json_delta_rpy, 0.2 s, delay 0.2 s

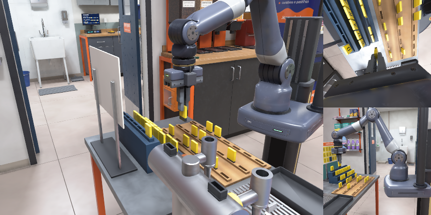R 554 -72 1006, -1 0 -100, -97 26 1, 7. Base. Camera 1112 414 1281, -65 -68 -35, -72 69 -1

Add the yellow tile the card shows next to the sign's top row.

{"arm": {"position": {"x": 27.8, "y": -32.3, "z": 14.7}, "rotation": {"roll": 0.0, "pitch": -0.2, "yaw": 0.0}, "grip": 0.00}}
